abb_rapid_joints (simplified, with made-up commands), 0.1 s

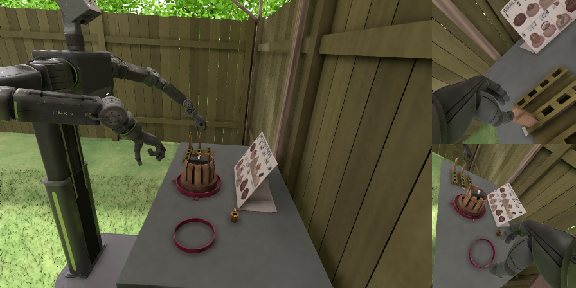R joints 93 90 -104 119 95 -44 -16, 433 -329 370, 0 0 -100, 76 65 1, 50, tips 13 8 105, 20 70 105, 5 71 105, -8 33 55, -17 32 50. L joints 62 66 -102 60 121 -16 -27, 524 532 176, 0 0 -100, -100 0 0, 19, tips 13 -23 104, 20 -55 105, 5 -55 105, -8 -33 55, -18 -33 50. Torso joints 923. Base. Camera 652 -977 715, -1 92 -39, 100 3 5
T_ROB_R: MoveAbsJ [93.3,89.9,-104.1,118.6,94.6,-44.0,-16.1], v10, fine, tool0;
T_ROB_R: g_MoveTo 49.8;
T_ROB_R: Set_thumb [12.5,8.1,104.7];
T_ROB_R: Set_index [19.9,70.4,105.2];
T_ROB_R: Set_middle [5.0,70.6,105.4];
T_ROB_R: Set_ring [-8.1,33.5,55.3];
T_ROB_R: Set_little [-17.5,32.4,49.8];
T_ROB_L: MoveAbsJ [62.4,66.3,-102.5,59.6,121.0,-16.1,-26.6], v10, fine, tool0;
T_ROB_L: g_MoveTo 18.9;
T_ROB_L: Set_thumb [12.6,-23.5,104.5];
T_ROB_L: Set_index [19.6,-54.9,105.4];
T_ROB_L: Set_middle [5.4,-54.9,104.9];
T_ROB_L: Set_ring [-8.1,-33.5,55.5];
T_ROB_L: Set_little [-17.7,-32.8,49.6];
Set_torso [922.7];
Set_base [0.0,0.0,0.0];

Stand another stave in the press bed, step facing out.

T_ROB_R: g_MoveTo 49.6;
T_ROB_R: Set_thumb [12.5,8.3,104.7];
T_ROB_R: Set_index [19.9,70.6,105.2];
T_ROB_R: Set_middle [4.9,70.4,105.4];
T_ROB_R: Set_ring [-8.1,33.5,55.5];
T_ROB_R: Set_little [-18.1,32.4,49.2];
T_ROB_L: MoveAbsJ [55.9,63.3,-95.9,54.3,126.2,-16.7,-34.7], v300, fine, tool0;
T_ROB_L: g_MoveTo 11.2;
T_ROB_L: Set_thumb [12.6,-28.5,103.9];
T_ROB_L: Set_index [19.6,-50.5,104.9];
T_ROB_L: Set_middle [5.4,-52.0,104.9];
T_ROB_L: Set_ring [-8.2,-33.4,54.5];
T_ROB_L: Set_little [-17.9,-33.3,49.2];
Set_base [-0.1,0.0,0.0];
